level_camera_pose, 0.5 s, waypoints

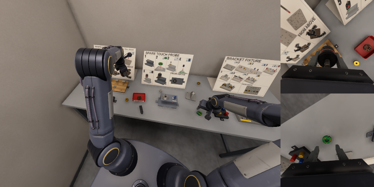R 461 609 344, 17 94 29, -86 0 50, 56. L -140 484 625, 0 93 35, 55 29 -78, 52. Base. Camera 666, 0 77 64, 100 0 0
R615652336517594529414500550056 L465621406500593535555529422052 B500500500

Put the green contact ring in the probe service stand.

R616657336509594533404500528056 L465621406501594535555529422042
